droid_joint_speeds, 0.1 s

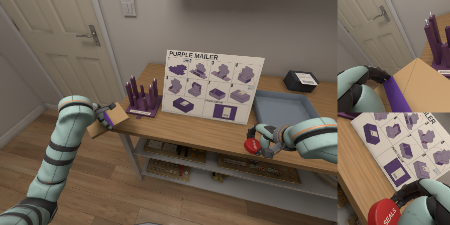R joints 49 76 -48 135 73 -84 88, 428 -224 966, 0 0 -100, 99 17 0, 46, tips 13 10 105, 18 69 105, 4 68 105. L joints 21 30 2 127 55 -131 109, 473 323 963, 24 -16 -96, -70 -72 -5, 81, tips 13 22 96, 18 -98 99, 4 -98 101. Torso joints 265. Base. Head 9 40. Camera 129 10 1393, 68 12 -72, 15 -99 -2

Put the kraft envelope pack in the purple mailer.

[0.00, 0.01, 0.00, 0.01, 0.00, 0.00, 0.01, 0.61, 0.000, 0.000, 0.000, 0.000, 0.000, 0.000, 0.000, 0.000, 0.000, 0.00, 0.00, 0.00, 0.01, 0.00, -0.01, 0.00, 0.00, 0.000, 0.000, 0.000, 0.000, 0.000, 0.000, 0.000, 0.000, 0.000, 0.000, 0.007, -0.093, 0.13, 0.00, 0.00]
